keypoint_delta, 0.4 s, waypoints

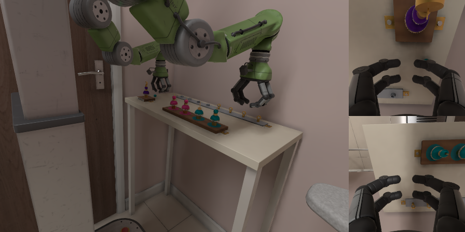R 272 153 608, 0 100 0, -65 0 76, 21, tips 19 -19 131, 18 18 131, -18 19 131, -18 -18 130. L -67 219 1056, 4 100 2, -64 1 77, 24, tips 18 20 131, 18 -20 131, -18 -20 130, -18 19 130. Base. Camera 257, 2 32 95, 100 -7 0

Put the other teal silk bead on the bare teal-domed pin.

R500500501502500495497500502t500499500i500501500m500500500r500500500 L484516551494501492488502499t500500500i500500500m500501500r500500500
